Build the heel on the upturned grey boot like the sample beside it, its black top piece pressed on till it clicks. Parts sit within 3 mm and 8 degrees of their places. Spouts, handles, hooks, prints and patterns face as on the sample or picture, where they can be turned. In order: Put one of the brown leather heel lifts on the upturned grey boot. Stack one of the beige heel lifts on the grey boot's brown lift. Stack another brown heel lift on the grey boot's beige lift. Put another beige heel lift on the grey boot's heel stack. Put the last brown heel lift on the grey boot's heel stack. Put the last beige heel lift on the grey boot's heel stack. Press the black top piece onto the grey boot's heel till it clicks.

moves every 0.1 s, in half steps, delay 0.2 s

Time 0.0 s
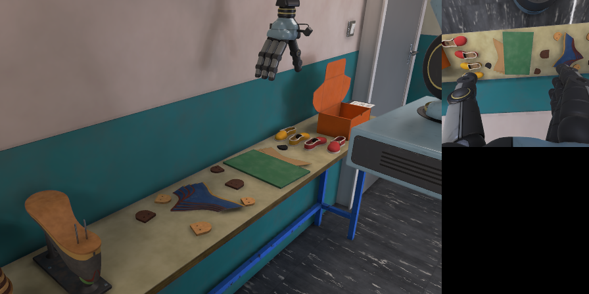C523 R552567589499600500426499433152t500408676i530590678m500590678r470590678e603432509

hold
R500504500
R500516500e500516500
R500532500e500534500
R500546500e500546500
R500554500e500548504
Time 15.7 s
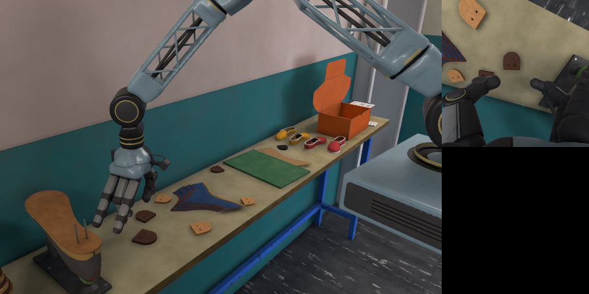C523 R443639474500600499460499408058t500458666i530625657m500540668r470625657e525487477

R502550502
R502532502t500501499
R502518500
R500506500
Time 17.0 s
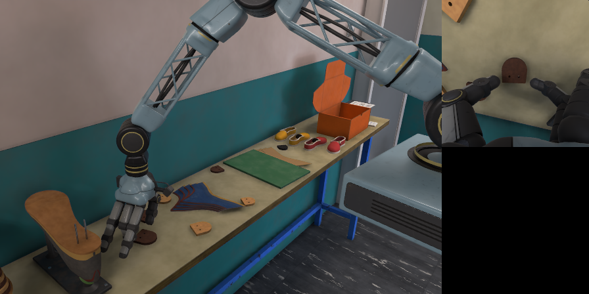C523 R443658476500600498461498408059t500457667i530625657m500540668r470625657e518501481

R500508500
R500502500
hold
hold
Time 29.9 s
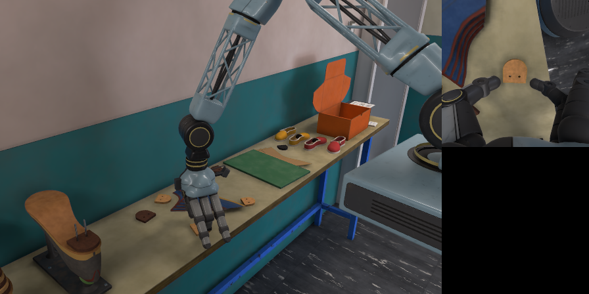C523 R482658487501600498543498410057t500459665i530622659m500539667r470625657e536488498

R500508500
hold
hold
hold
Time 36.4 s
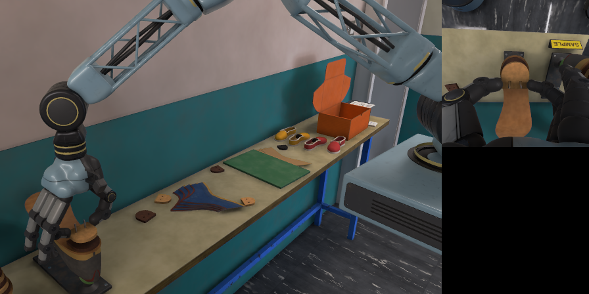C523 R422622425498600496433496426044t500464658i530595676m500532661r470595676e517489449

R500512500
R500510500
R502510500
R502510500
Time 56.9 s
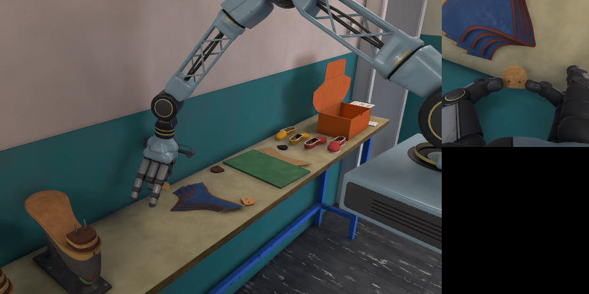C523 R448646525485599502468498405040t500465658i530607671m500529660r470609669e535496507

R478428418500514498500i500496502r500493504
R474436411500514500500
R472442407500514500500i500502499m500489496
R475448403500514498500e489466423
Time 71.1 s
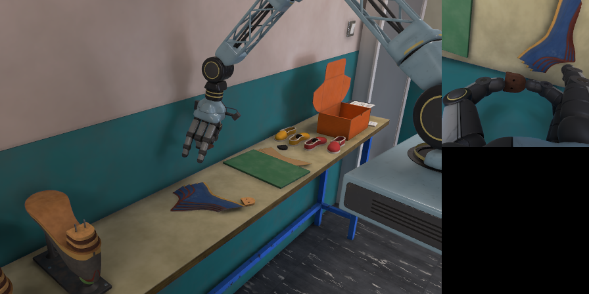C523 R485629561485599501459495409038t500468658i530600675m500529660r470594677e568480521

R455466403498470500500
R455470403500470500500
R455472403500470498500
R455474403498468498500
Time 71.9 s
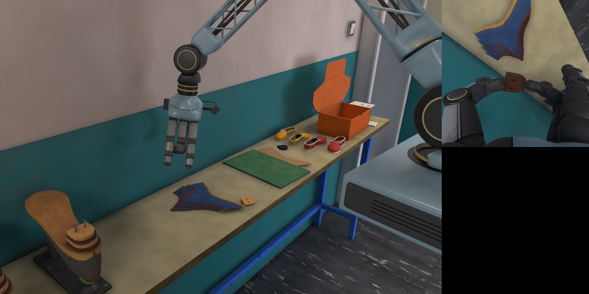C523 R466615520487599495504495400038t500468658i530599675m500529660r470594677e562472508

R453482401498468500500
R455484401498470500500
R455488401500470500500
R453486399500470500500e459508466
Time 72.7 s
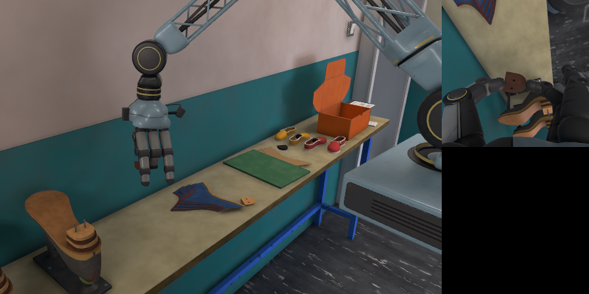C523 R447608478491599490548495412038t500468658i530599675m500529660r470594677e548474496

R453496399500470502500
R453498399500470502500
R453500401500470500500
R455504401500470500500
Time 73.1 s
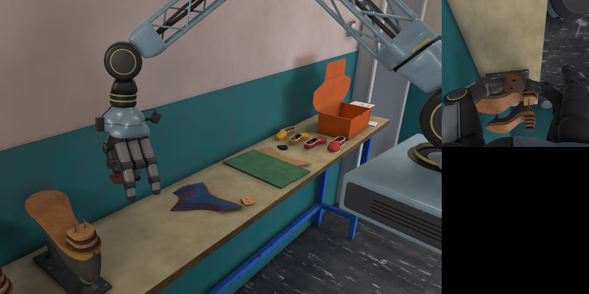C523 R438607456494599488567495426038t500468658i530599675m500529660r470594677e538479489

R458510410500472500500
R463514420500476502500
R471520439500486502500
R480524456500492502500
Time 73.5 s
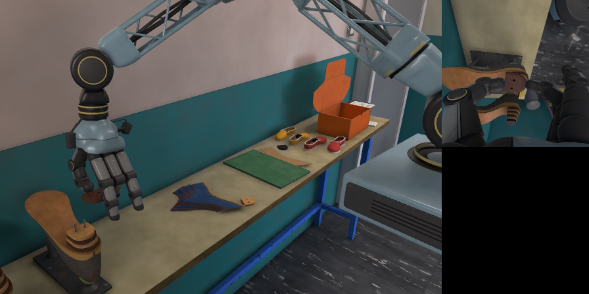C523 R428608436497599488581495442038t500468658i530599675m500529660r470594677e527487481

R490522477
R497518492
hold
hold
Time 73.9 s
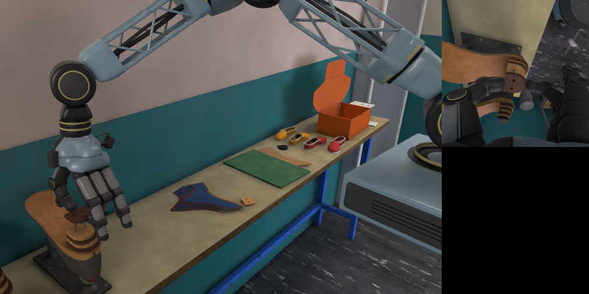C523 R423612426497599487586496448038t500468658i530599675m500529660r470594677e520493476

hold
hold
hold
hold
R502500502498498498500
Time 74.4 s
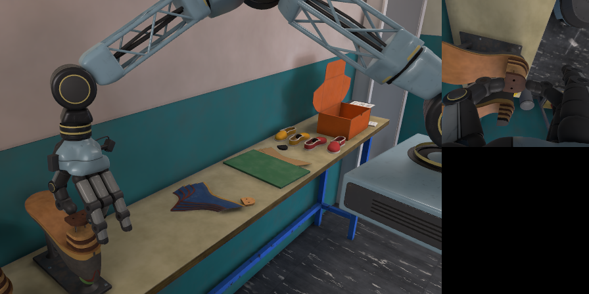C523 R423614426497599487585496448038t500468658i530599675m500529660r470594677e520493476

R502504502
R500510502500500500500
R500512498
R502510498
R500510500
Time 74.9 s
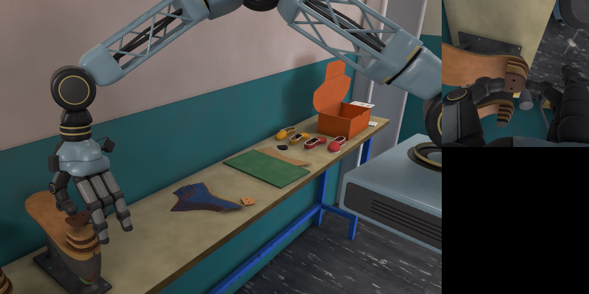C523 R424615426498599487586495449038t500468658i530599675m500529660r470594677e520494477

R500512500
R500512500
R500512500
R500512500
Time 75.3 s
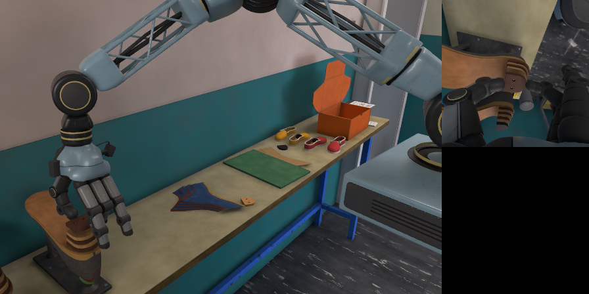C523 R424617426498599487586495449038t500468658i530599675m500530660r470594677e519495477

R500512500
R500512500
R500510500
R500506500
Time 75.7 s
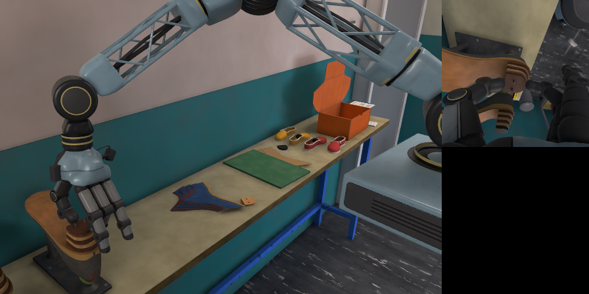C523 R424620426498599487586495449038t500468658i530599675m500530660r470594677e518497477

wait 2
Rt500503499m500494498
R500504500t500500501m500499500
R500500500t500499500m500501500
R500494500
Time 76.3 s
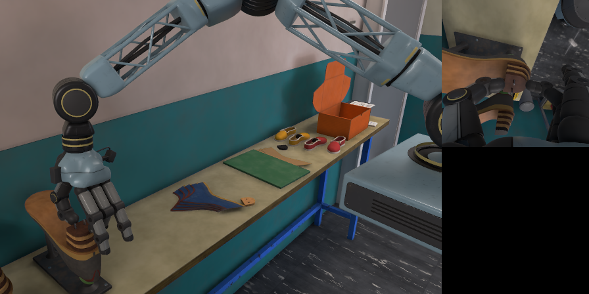C523 R424620426497599487586495449038t500468658i530599675m500530660r470594677e518497477

R502482500t500498499m500502500
R506472505t500497500i500507496m500503500r500509496
R518474518t500496500i500515491m500504500r500517491
R533480533t500497500i500515490m500503500r500517491
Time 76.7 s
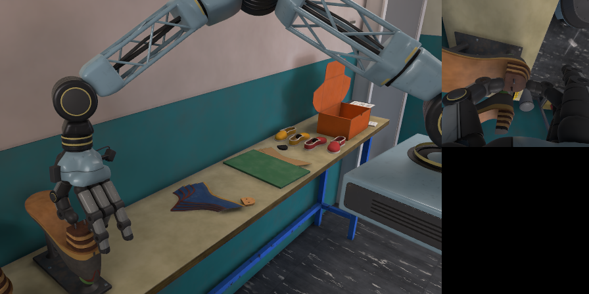C523 R424619426498599487586495449040t500467658i530599675m500530660r470594677e519496477

R551486553500504498500i500513491r500516489
R566490568500508498500i500507495r500513491
R575496577502512498500i500508494r500510492
R579502578502516498500i500505496r500509493
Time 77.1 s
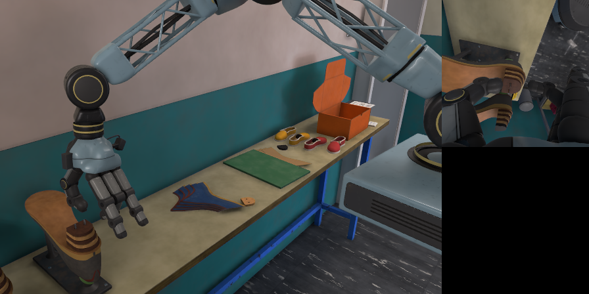C523 R430615432498599487585495448047t500464658i530613667m500534660r470612667e524490481

R581506578502518498500i500506495
R581508580502518498500i500505496
R579510580502518496500i500505495
R577512577502518496500i500503497r500501499
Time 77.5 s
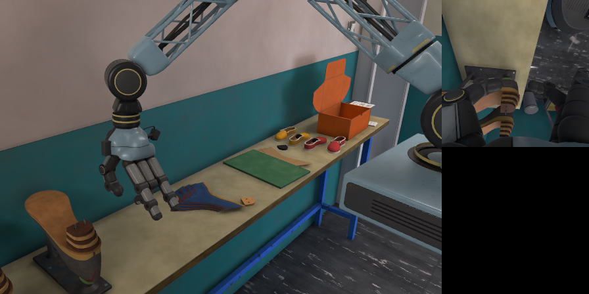C523 R446615448496599489579496439047t500464658i530620661m500534660r470623658e537479489

R577514579502518496500i500503497
R579516580502518496500i500505496
R579516578504518498500
R577520577504518498500i500503497
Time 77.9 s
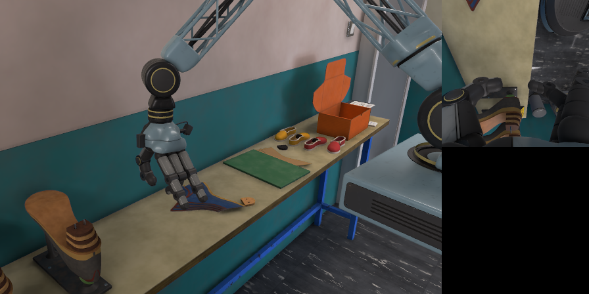C523 R462618465497600491570496429047t500464658i530621660m500534660r470624657e548472494

R577520577502518496500
R577522577502518496500
R577526577502518496500
R576528573502518496500
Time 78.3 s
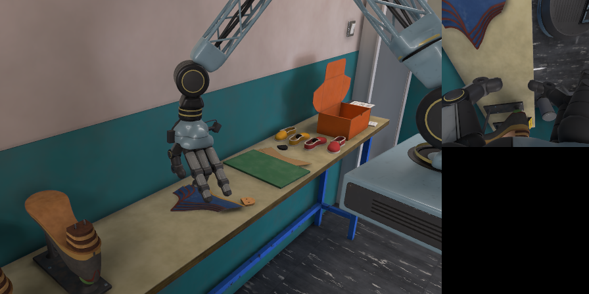C523 R479622482497600494560497420047t500464658i530625657m500534660r470625657e558468499

R575532575502520496500
R575534575502520498500
R576536573502518498500
R574542573502518496500
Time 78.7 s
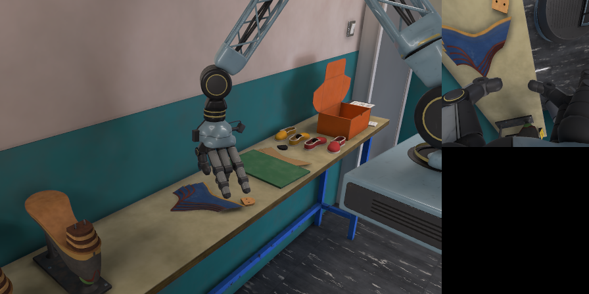C523 R495628498498600495548497412047t500464658i530625657m500534660r470625657e565466504

R570548571502518496500
R564554566502518496500
R559560558502514496500
R546564544502510498500
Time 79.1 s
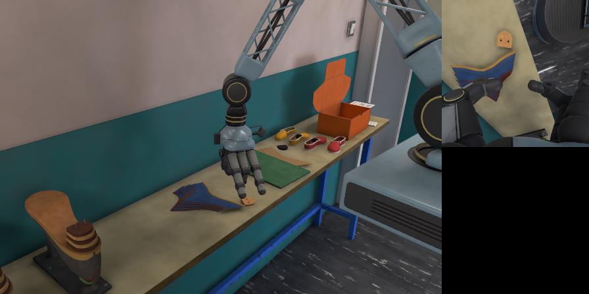C523 R510637514499600497535497407047t500464658i530625657m500534660r470625657e570469510

R529560529
R519550516e469530509
R509536507
R502522502
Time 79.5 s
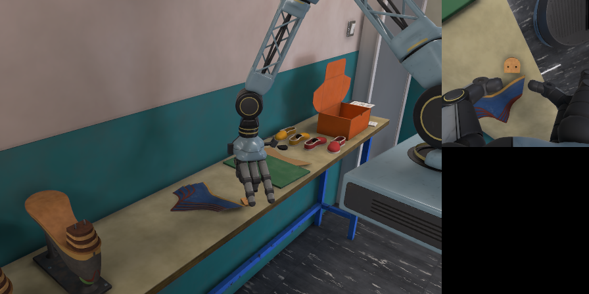C523 R520650524500600497528497404047t500464658i530625657m500534660r470625657e568476517

R500510500
hold
hold
hold
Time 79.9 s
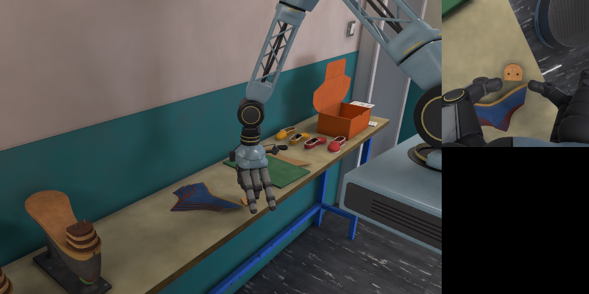C523 R521655525500600498528498404047t500464658i530625657m500534660r470625657e564480518

R500508502
R502518502
R502526502
R500528502
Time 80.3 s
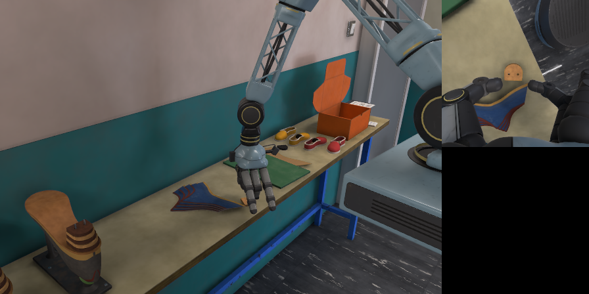C523 R521656525500600498528498404047t500464658i530625657m500534660r470625657e564480518

R500526502
R502522500
R502514500
R500508500
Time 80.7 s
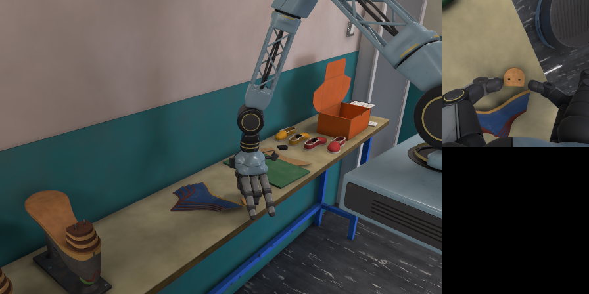C523 R521662526501600498528498404047t500464658i530625657m500534660r470625657e560484519

hold
hold
hold
Rt500503500m500497500
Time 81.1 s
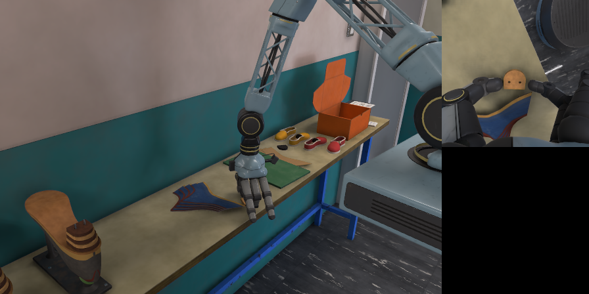C523 R521664526500600498528498404047t500464658i530625657m500534660r470625657e559486520

Rt500504500m500495500
hold
Rt500503500m500495500
Rt500506500m500495500
Rm500495500
Rm500495500
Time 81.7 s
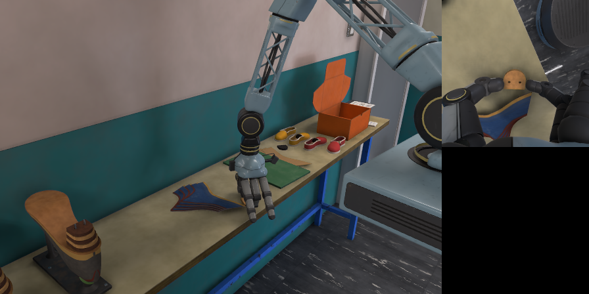C523 R521664526500600498528498404039t500467658i530625657m500529660r470625657e559486520

Rt500501499i500499501m500496499r500499501
Rt500503498i500493506m500492497r500495504
Rt500505497m500489495r500493506
Ri500493506r500493506
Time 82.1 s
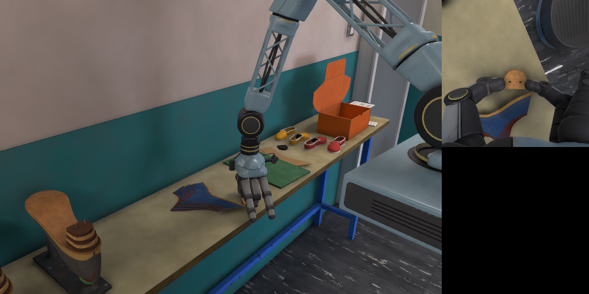C523 R521663526500600498528498404035t500469659i530624657m500528661r470624657e559485520

Rt500507497i500492506r500492506
Ri500492506r500492506
Ri500492506r500492506
Ri500492505r500492505
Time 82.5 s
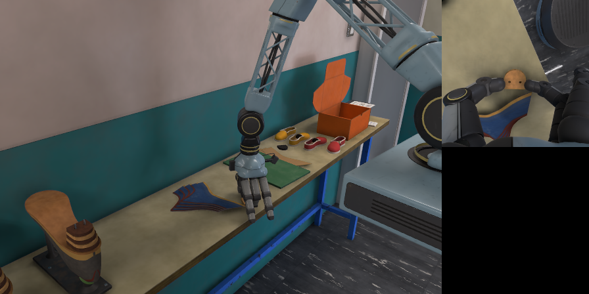C523 R521664526500600498528498404035t500469658i530615665m500527660r470616665e559486520

Ri500492505r500492505
Ri500493504r500493504
Ri500492504r500493504
R500494500
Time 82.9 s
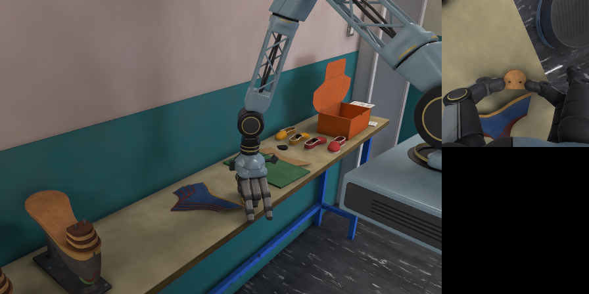C523 R521664526500600498528498404035t500469658i530606671m500527660r470606671e559486520

R500484500i500494503r500495503
R500464498i500494502r500496502
R497440494
R485422487
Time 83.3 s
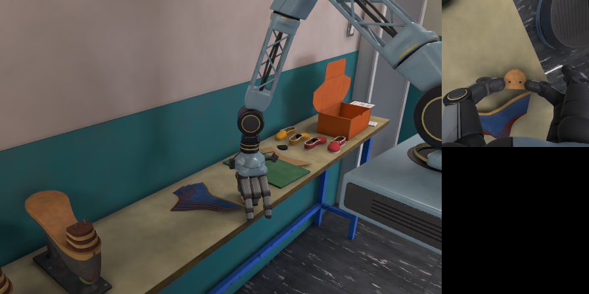C523 R521661526501600498528498404035t500469658i530599675m500527660r470600674e560484519

R472414473
R458416460500502498500r500499500
R448422449500504498500
R441430440500510500500
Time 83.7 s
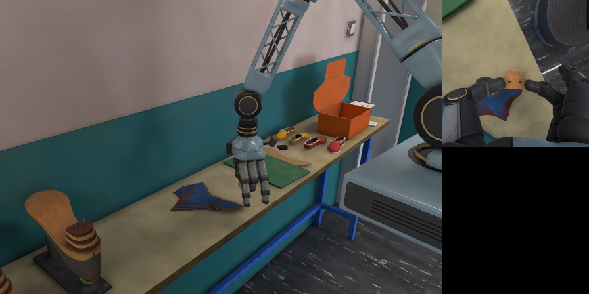C523 R517645522500600498528498404035t500469658i530594676m500527660r470597676e567474514

R435440438498516500500r500498501
R432446433498522500500
R428452431500526500500
R428456429500526500500
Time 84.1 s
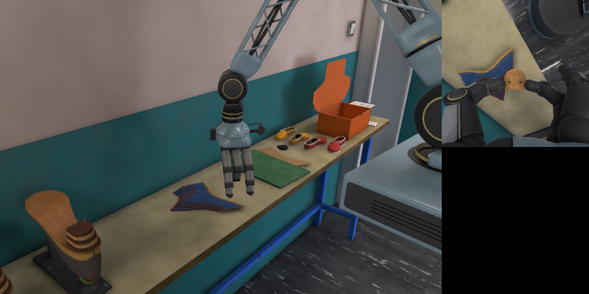C523 R505631509501600498519498402035t500469658i530594676m500527660r470596676e567465504

R428458429500526500500
R426462429500526502500
R425466425500524502500
R425470425500524500500
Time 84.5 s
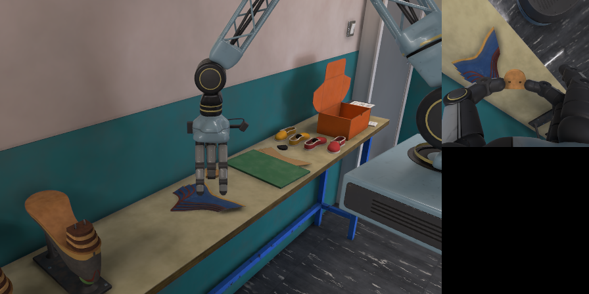C523 R489621494500600498500498400035t500469658i530594676m500527660r470595677e562462492

R424472427500526500500
R425474425500526500500
R425476425500524500500
R423478425500524502500e457512448
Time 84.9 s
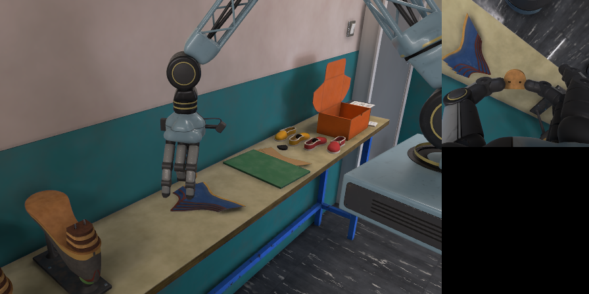C523 R474615478500600498481499402035t500469658i530594676m500527660r470595677e554461482

R423480425500526502500
R423482423500526502500
R423484423500524502500
R423488423500524500500
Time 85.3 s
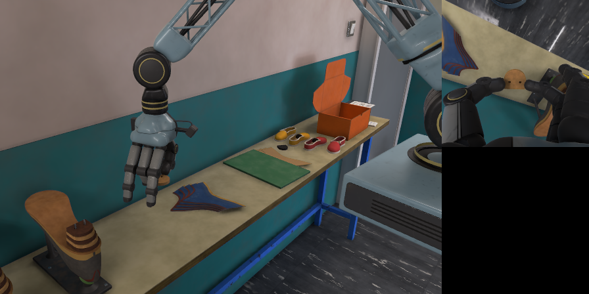C523 R457610461500600498463499407035t500469658i530594676m500527660r470595677e545464471

R423490423500526500500
R421494422500526502500
R423496425502524502500
R426502427502522502500
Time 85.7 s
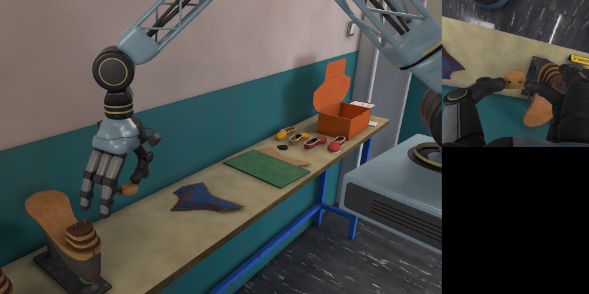C523 R441608445500600498446499416035t500469658i530594676m500527660r470595677e535470461

R434508432500516502500
R447514447500510502500
R459518462
R474522474
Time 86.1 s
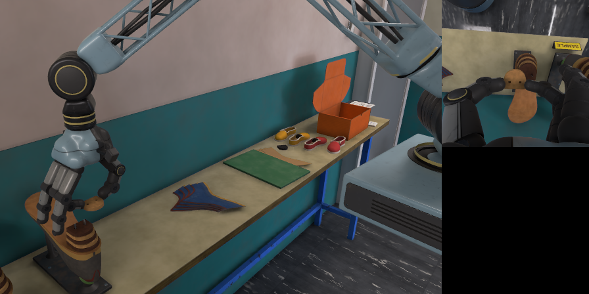C523 R426609430500600499434499424035t500469658i530594676m500527660r470595677e524479451

R489520489
R498514498
hold
hold
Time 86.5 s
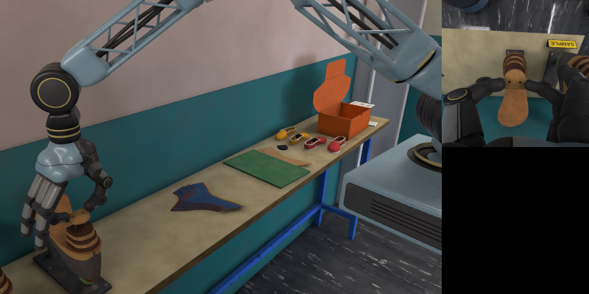C523 R421613425500600499434499425035t500469658i530594676m500527660r470595677e519485447

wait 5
R500500502
R500504502
R500508502
R502510500
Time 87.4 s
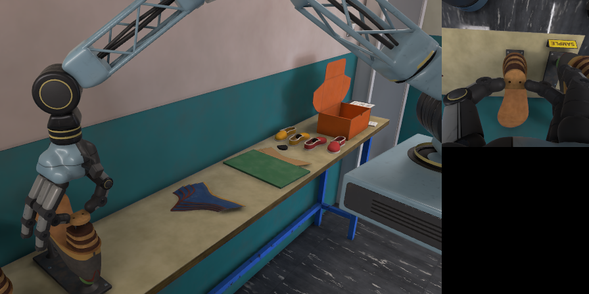C523 R422613425499600499434499425035t500469658i530594676m500527660r470595677e519485447

R502510500
R500510500
R500510500
R500508500
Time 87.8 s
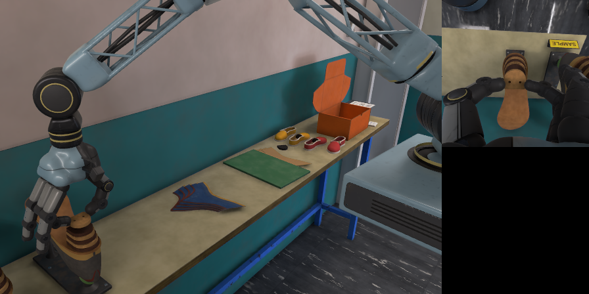C523 R422615425499600499434499425035t500469658i530594676m500527660r470595677e519486447

R500508500
R500510500
R500510500
hold
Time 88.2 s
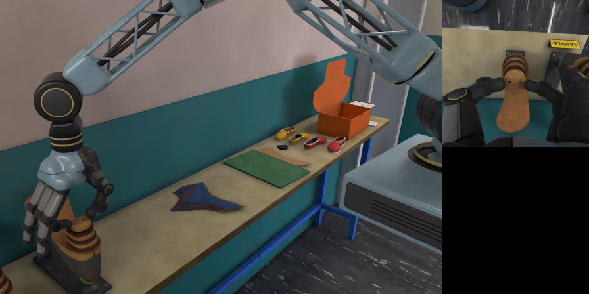C523 R422617425499600499434499425035t500469658i530594676m500527660r470595677e518487447

hold
Rt500504498m500495498
R502502500t500501500m500500501
R500498500t500499500m500501500
R500490500
R502480502500502500500t500498500m500502500
